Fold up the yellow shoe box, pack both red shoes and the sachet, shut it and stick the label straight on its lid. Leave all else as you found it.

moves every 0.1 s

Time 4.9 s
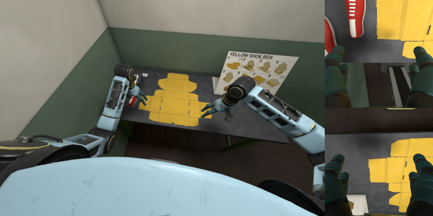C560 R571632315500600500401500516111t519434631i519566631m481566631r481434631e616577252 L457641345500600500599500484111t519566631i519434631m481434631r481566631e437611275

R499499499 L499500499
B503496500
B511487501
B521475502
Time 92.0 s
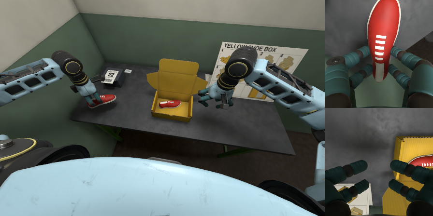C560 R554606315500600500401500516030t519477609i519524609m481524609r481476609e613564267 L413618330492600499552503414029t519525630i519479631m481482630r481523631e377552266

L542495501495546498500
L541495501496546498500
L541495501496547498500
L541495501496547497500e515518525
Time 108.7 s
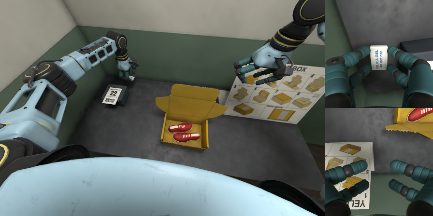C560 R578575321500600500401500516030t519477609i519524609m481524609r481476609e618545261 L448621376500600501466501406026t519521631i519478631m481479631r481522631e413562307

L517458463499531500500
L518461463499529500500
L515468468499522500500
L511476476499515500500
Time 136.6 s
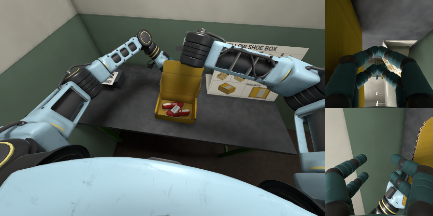C560 R528568360516550585491587451039t519472631i519528631m481529631r481472631e591550287 L516605365569571487518500598000t518504631i519494631m481492630r481502630e432569311

R497506486 L498499497
R496503478
R495503472 L500499498
R494505469i500502501
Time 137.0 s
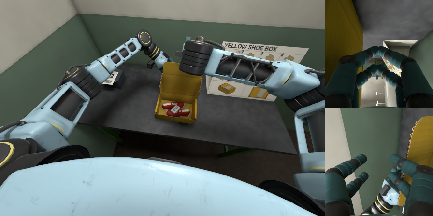C560 R528570354516550585491587451037t519472631i519525630m481526631r481472631e592551287 L515605365569571487518500598000t518504631i519494631m481492630r481502630e431569310

R495506471
R495508474i500505501m500505500
R496509477i500507501 L499499496
R496511478m500508501 L499498493
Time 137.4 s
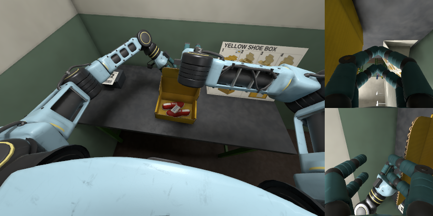C560 R526571346516550585491587451034t519472631i519523630m481523630r481472631e592552287 L516605365569571487518500598000t518504631i519494631m481492630r481502630e431570311

R496513482i500510502m500509501 L499497491
R497516485i500511502m500511502 L499497492
R498519490i500512502m500512502 L499498494
R499523493i500514502m500514502 L499499496
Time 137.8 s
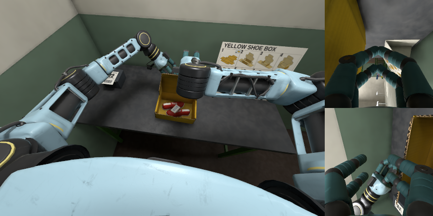C560 R525574340516550585491586450036t519472631i519524630m481524630r481472631e592554288 L515604363569571488518500598000t518504631i519494631m481492630r481502630e429570311

R499523494i500513502m500512502 L499499495
R498524492m500509501 L499498493
R498522489500500500500 L498498491
R498523488498500500500i500503500m500502500 L498498489
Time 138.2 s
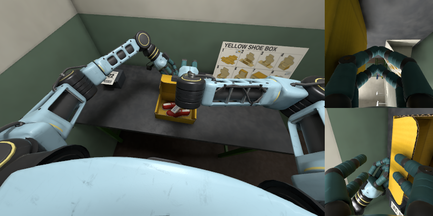C560 R524582337516550585491586450046t519472631i519535632m481535632r481472631e592557287 L515604361569571487518500598000t518504631i519494631m481492629r481502630e427571309

R497522484496500501500i500501500m500501500 L497498485
R496523480493500501500i500499500m500499500 L497499480
R496525476490500502500i500499500m500499500 L495500474
R495528474487500502500i500499500m500499500 L495502470e478503491
